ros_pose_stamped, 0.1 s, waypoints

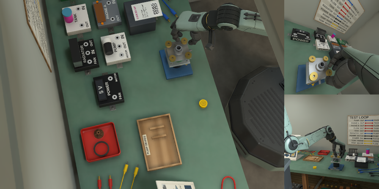R 485 -369 142, -1 0 -100, 49 -87 0, 31, tips 19 31 148, 31 81 150, 8 81 150, -14 48 80. Base. Camera 1046 186 1591, -20 -29 -94, -84 54 1
pose: {position: {x: 0.4854, y: -0.3687, z: 0.1417}, orientation: {x: -0.968, y: -0.251, z: 0.003, w: 0.000}}
gripper: {position: 0.0308}
thumb: {thumb_x: 0.0193, thumb_y: 0.0313, thumb_z: 0.1484}
index: {index_x: 0.0310, index_y: 0.0811, index_z: 0.1504}
middle: {middle_x: 0.0080, middle_y: 0.0813, middle_z: 0.1500}
ring: {ring_x: -0.0136, ring_y: 0.0482, ring_z: 0.0796}
base: {forward: 0.0000, left: 0.0000, turn_left: 0.000}

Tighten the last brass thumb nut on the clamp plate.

pose: {position: {x: 0.4854, y: -0.3691, z: 0.1413}, orientation: {x: -0.949, y: -0.316, z: -0.001, w: 0.000}}
gripper: {position: 0.0318}
thumb: {thumb_x: 0.0195, thumb_y: 0.0313, thumb_z: 0.1484}
middle: {middle_x: 0.0085, middle_y: 0.0815, middle_z: 0.1501}
ring: {ring_x: -0.0137, ring_y: 0.0482, ring_z: 0.0797}
base: {forward: -0.0010, left: 0.0000, turn_left: 0.000}
